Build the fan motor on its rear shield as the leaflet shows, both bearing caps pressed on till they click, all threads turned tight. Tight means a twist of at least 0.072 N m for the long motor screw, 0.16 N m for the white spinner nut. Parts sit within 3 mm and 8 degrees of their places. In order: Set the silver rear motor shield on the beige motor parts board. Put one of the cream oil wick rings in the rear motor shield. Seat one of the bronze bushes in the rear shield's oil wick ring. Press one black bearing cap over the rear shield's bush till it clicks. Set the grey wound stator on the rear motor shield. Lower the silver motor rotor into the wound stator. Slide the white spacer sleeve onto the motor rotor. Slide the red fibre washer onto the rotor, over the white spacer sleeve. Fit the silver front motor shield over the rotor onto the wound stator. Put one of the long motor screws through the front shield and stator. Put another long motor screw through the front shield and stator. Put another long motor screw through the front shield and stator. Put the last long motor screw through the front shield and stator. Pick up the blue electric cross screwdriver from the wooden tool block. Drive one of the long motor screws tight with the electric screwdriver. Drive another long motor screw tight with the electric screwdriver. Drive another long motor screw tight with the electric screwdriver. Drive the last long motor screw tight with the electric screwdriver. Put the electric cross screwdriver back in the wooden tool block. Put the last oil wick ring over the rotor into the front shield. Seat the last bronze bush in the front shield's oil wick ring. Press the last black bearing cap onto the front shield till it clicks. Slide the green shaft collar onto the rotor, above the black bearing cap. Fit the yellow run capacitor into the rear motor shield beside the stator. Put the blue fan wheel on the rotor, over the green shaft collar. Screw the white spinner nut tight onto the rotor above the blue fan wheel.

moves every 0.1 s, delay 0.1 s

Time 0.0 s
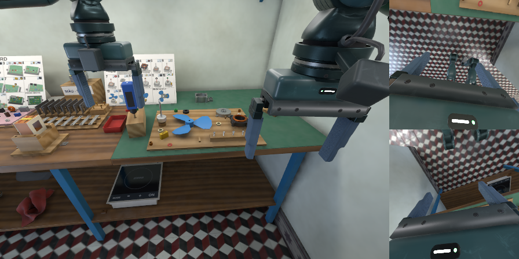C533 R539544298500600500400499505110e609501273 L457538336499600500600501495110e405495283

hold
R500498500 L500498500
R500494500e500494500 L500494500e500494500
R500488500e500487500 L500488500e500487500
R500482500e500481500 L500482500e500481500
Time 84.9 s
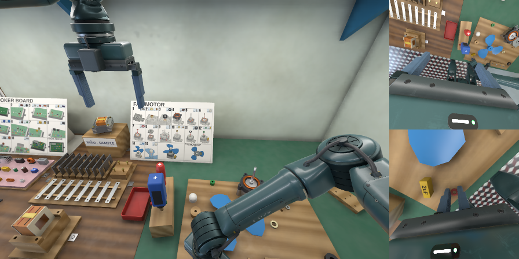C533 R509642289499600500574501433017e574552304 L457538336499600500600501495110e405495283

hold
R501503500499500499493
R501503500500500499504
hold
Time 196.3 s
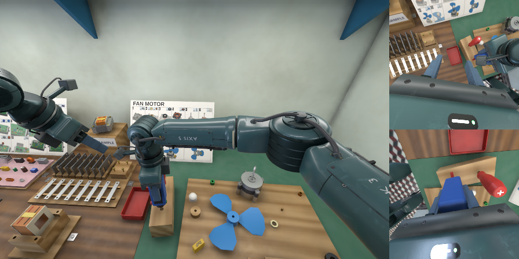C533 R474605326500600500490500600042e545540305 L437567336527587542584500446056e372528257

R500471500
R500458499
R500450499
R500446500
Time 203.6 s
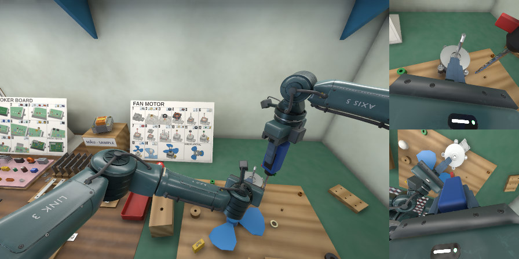C533 R561584339500600500585500553042e612530285 L554621351548549573584500445000e460564308

L499511500
L499514499
L499517499
L498520499
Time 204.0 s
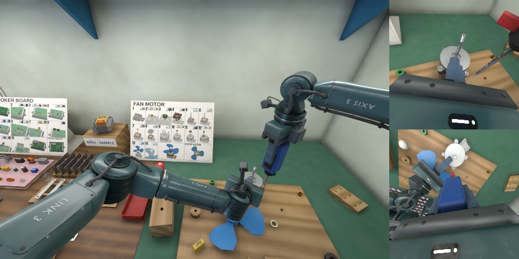C533 R561583340500600500585500553042e612530285 L555622351548547574584500445000e460565308

L497521499
L497522498
hold
hold
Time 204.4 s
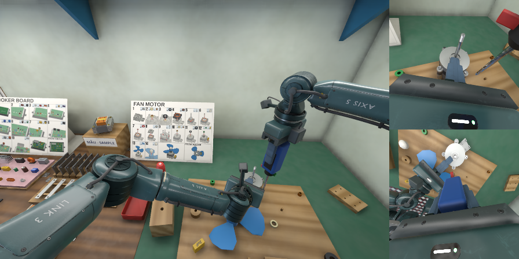C533 R561583340500600500585500553042e612530285 L555622352549545575584500445000e460566308

R499502507 L497523499
R496504511 L497524499
R495507513 L497525498
R497509511
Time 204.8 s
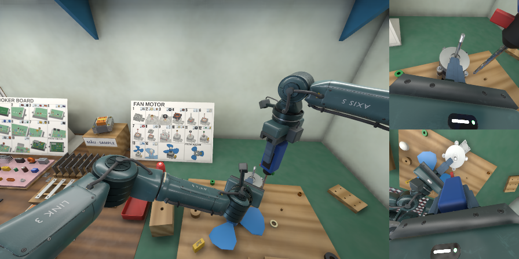C533 R560584342500600500585500553042e610530288 L555622352549545575584500445000e460566307

R499508508
R501505505
hold
R501501502
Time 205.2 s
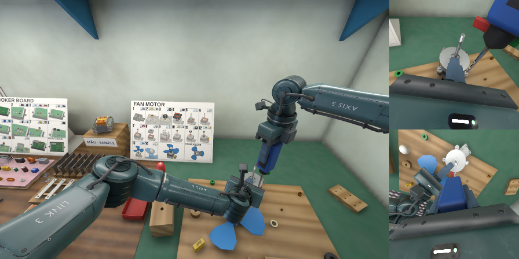C533 R559587344500600500585500553042e609531289 L555622352549544575584500445000e460567307

hold
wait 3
R502502504
R502503505
hold
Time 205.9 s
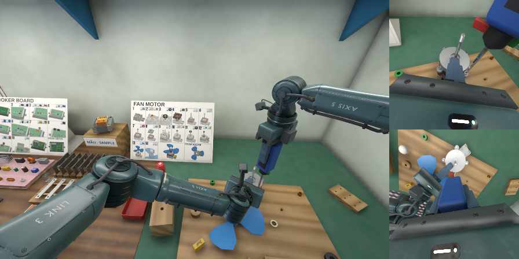C533 R559588345500600500585500553042e609532289 L555622352549544575584500445000e460567307

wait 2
R501503502
R501506502
R502508503
R502509503
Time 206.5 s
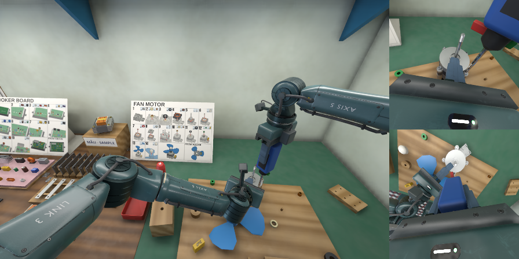C533 R559588344500600500585500553042e609532289 L555622352549544575584500445000e460567308

hold
L497526499
hold
hold
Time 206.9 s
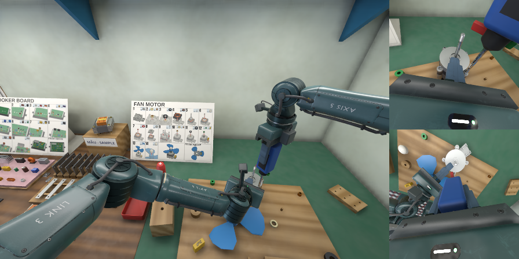C532 R559588345500600500585500553042e609532289 L556622352549544575584500445000e460567308

hold
hold
hold
hold
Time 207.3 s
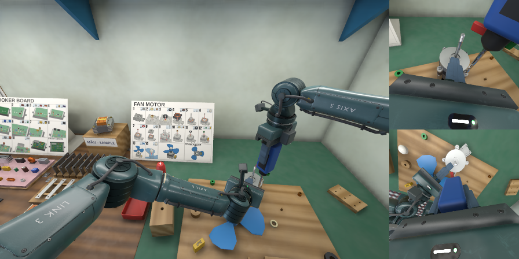C532 R559588345500600500585500553042e609532289 L556622352549544575584500445000e460567308

R501509504
hold
hold
R502509503
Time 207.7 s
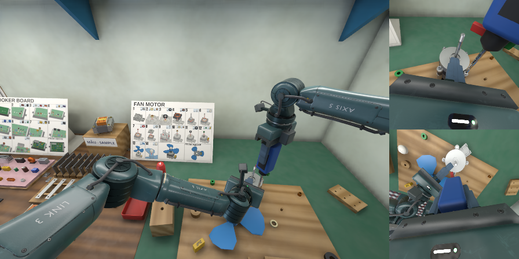C532 R559588345500600499585500553042e609532290 L555622352549544575584500445000e460567308

hold
hold
hold
hold
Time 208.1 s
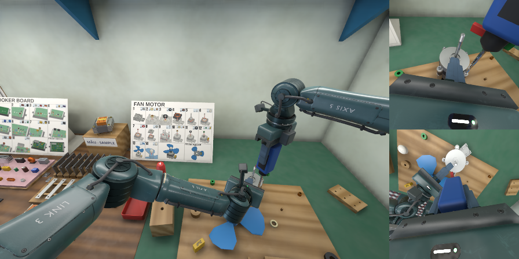C532 R559589345500600500585500553042e609532289 L555622352549544575584500445000e460567308

R502509504
hold
hold
R501509503
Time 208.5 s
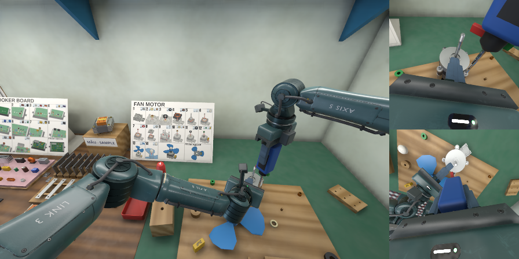C532 R559589345500600499585500553042e609532289 L555622352549544575584500445000e460567308

hold
hold
R502509504
hold
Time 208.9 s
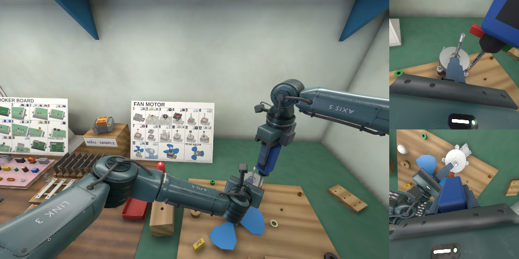C532 R559589345500600500585500553042e609532289 L555622352549544575584500445000e460567308

hold
hold
hold
hold
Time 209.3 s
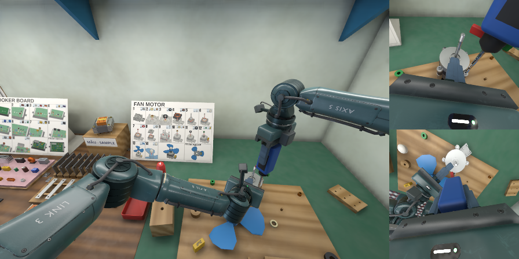C532 R559589345500600499584500554042e609533290 L555622352549544575584500445000e460567308

hold
hold
hold
hold
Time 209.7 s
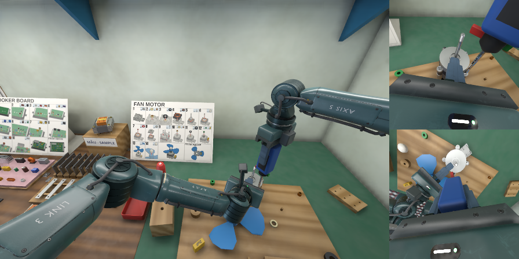C532 R559589345500600500584500555042e609533289 L555622352549544575584500445000e460567308

hold
hold
hold
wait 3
R502505503501499500500
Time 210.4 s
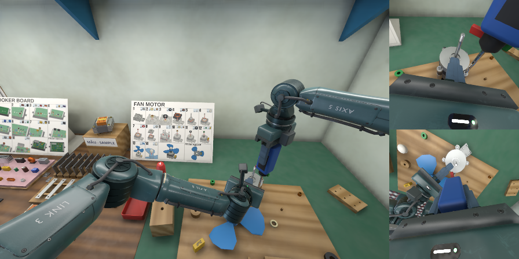C532 R559589345500600499584500554042e609533290 L556622352549544575583500445000e460567308

R502501503501497500500
R502495504500497500500
R503489504500499500500
R509490505500502500500
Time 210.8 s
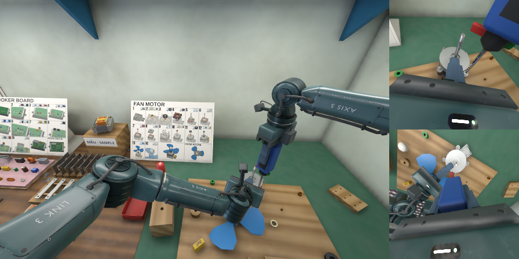C533 R560587345500600500583500556042e609531289 L556621352549544575583500445000e460567307

R517497509500504500500
R522501518
R521502524500502500500
R512503526
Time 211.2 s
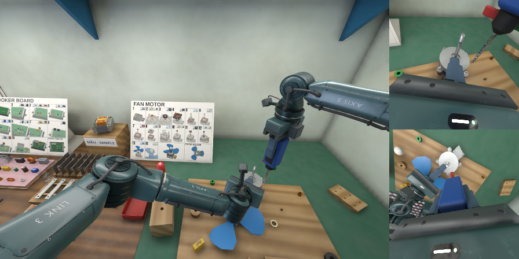C533 R566586349500600500585500553042e610531288 L555622352549544575584500445000e460567308

R504505523
R500507518
R501507512
R501506507
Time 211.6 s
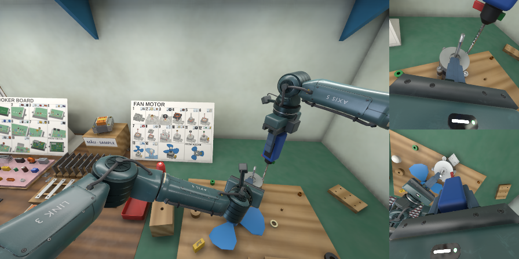C533 R568587357500600500585500553042e605533292 L556622352549544575583500445000e460567307

R501506504
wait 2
R502505503
R501507503
R501508503
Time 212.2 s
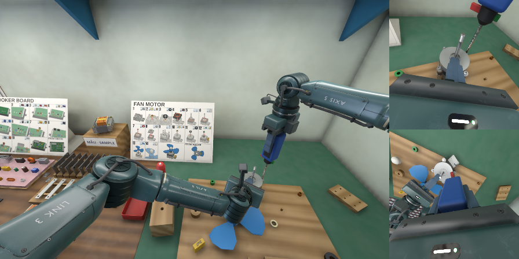C532 R568588358500600500585500552042e605533293 L556622352549544575583500445000e460567308

hold
R502509503
hold
R502510503
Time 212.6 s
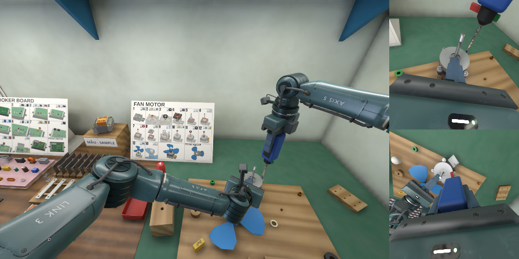C532 R568588358500600500585500553042e604533293 L556622352549544575583500445000e460567308

hold
hold
hold
hold
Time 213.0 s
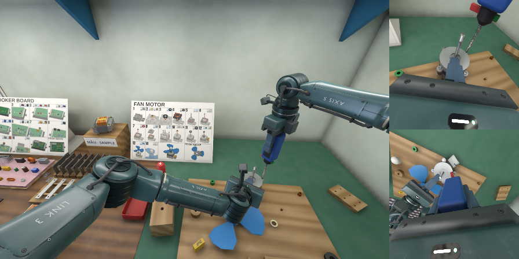C532 R568589358500600500585500553042e604533293 L556622352549544575583500445000e460567308

hold
hold
hold
R502510503
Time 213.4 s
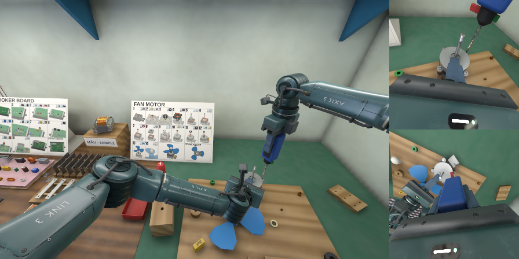C532 R568589358500600500585500553042e604533293 L556622352549544575583500445000e460567308

hold
hold
hold
hold
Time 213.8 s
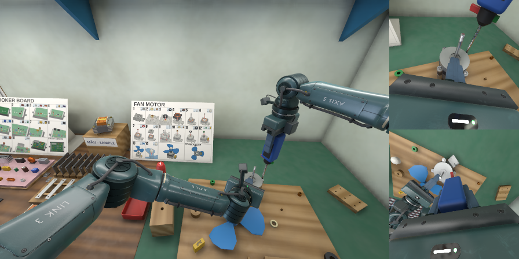C532 R568589358500600500585500553042e604534293 L556622352549544575584500445000e460567308

hold
hold
hold
R502510503
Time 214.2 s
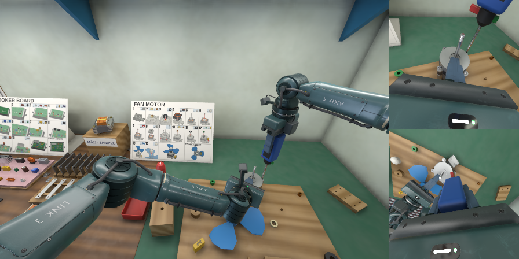C532 R568589358500600500585500553042e604534293 L556622352549544575584500445000e460567308

hold
hold
hold
hold
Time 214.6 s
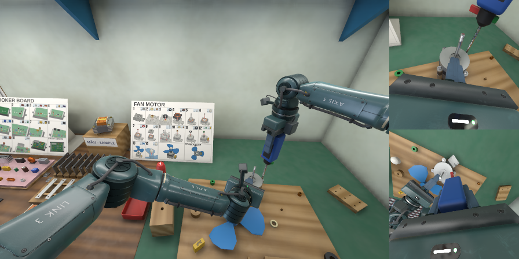C532 R568589358500600500585500553042e604534293 L556622352549544575583500445000e460567308

hold
hold
hold
R502510503
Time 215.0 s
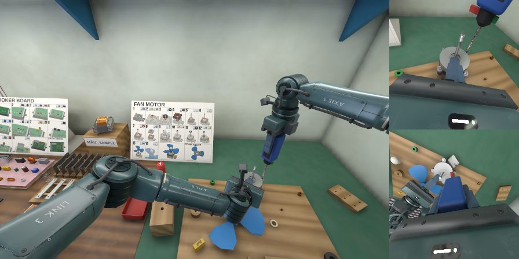C532 R568589358500600500585500553042e604534293 L556622352549544575584500445000e460567308

hold
hold
R502509503
hold
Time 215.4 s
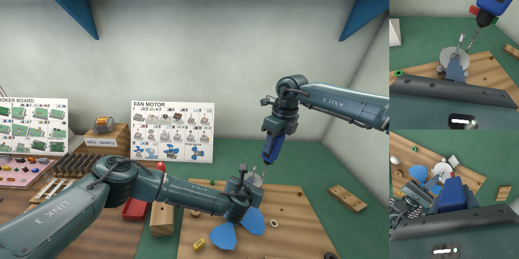C532 R568589358500600500585500553042e604534293 L556622352549544575583500445000e460567308

hold
hold
hold
hold
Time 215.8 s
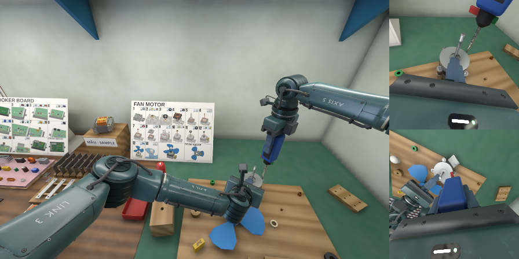C532 R568589358500600500584500554042e604534293 L556622352549544575583500445000e460567308

R502510503
hold
R502509502
hold
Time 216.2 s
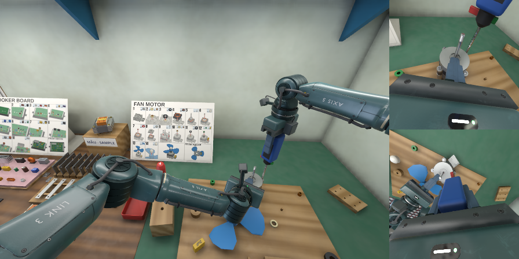C532 R568589358500600500584499554042e604534293 L556622352549544575583500445000e460567308

hold
R502506503500499500500
R502502503499496500500
R502496503
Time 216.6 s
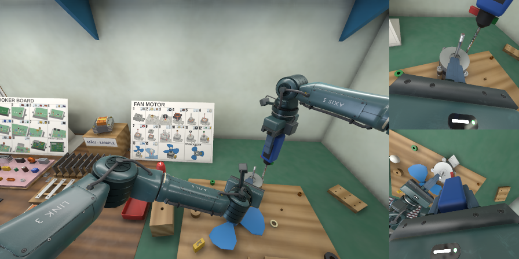C532 R568589358500600500583500556042e604534293 L556621352549544575583500445000e460567308

R501489504
R497490510500502500500
R491497518500503500500
R484502523500503500500
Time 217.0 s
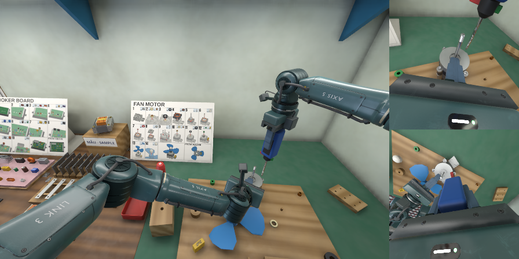C532 R567586360500600500583500555042e603532294 L555621352549544575584500445000e460567308

R478502522500502500500
R477503514
R480505506500501500500
R486507503
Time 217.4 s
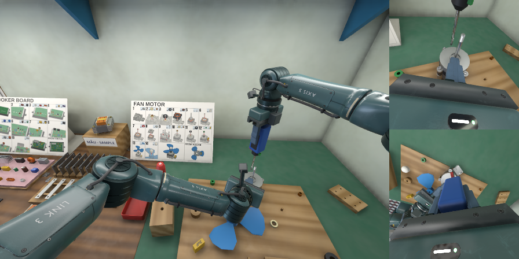C533 R558587366501600500585499553042e592533300 L556622352549544575583500445000e460567307

R492507502
R497507502
R499506503
R500507503
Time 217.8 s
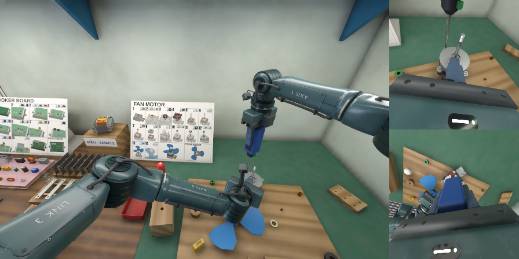C532 R555588367501600501585499552042e590533301 L555622352549544575584500445000e460567308

hold
hold
hold
hold
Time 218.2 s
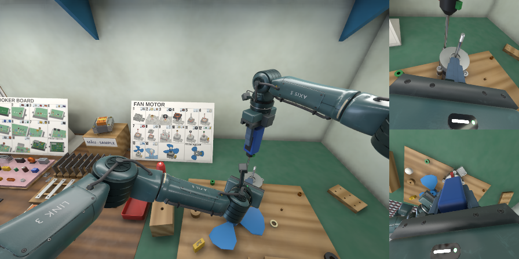C532 R554588367500600500585500553042e589534301 L556622352549544575583500445000e460567308

R502507503500500500500
hold
R503506501
R503505500
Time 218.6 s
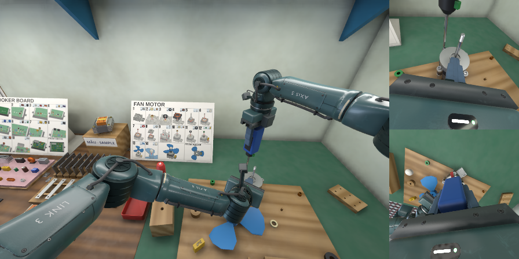C532 R554588367500600502585499553042e590534301 L556622352549544575583500445000e460567308

R503504501
R503504502
R502502504
R500502504
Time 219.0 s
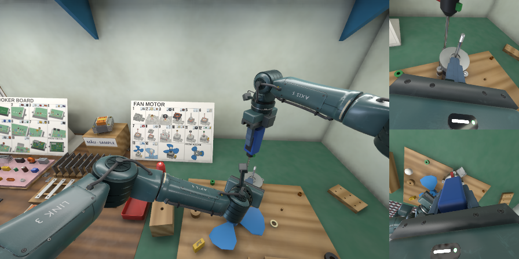C533 R555589367500600501585500553042e590534301 L556621352549544575583500445000e460567307

R499502504
R499503503
R500503501
R500503500
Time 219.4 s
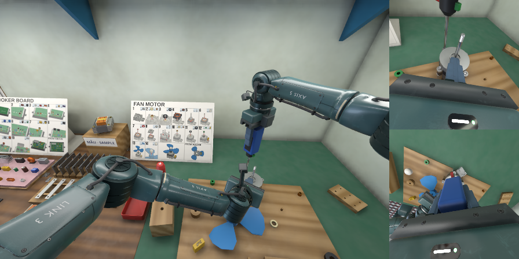C533 R554589367501600500585499553042e589534301 L555622352549544575583500445000e460567308

R502503500
R503503501
R502503502
R501503503
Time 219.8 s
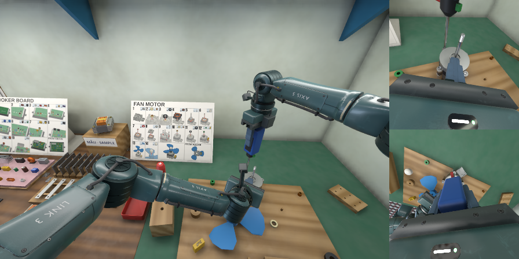C533 R555589366500600501585499553042e591534300 L556622352549544575583500445000e460567307

hold
R501503503
hold
hold
hold
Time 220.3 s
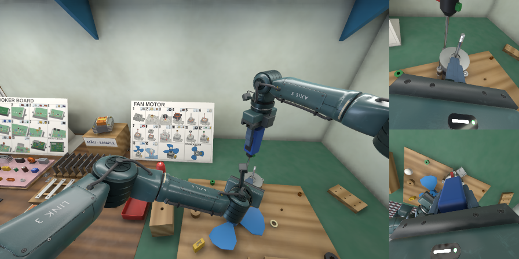C533 R555589367500600501585499553042e590534301 L556622352549544575583500445000e460567308

R501504502
R501506502
R501508503
hold
R501509503
hold
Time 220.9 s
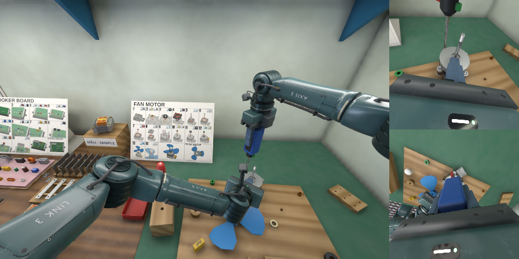C532 R554589367501600501585499553042e590534301 L556622352549544575583500445000e460567308

hold
hold
hold
R501509503
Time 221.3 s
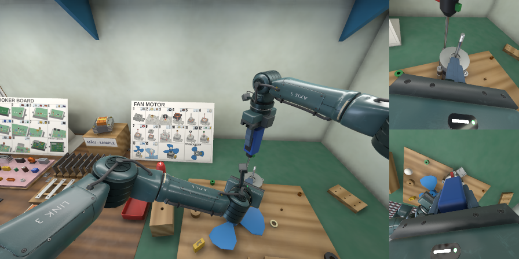C532 R554589367501600501585499553042e590534301 L556622352549544575584500445000e460567308

hold
hold
R502509502
hold
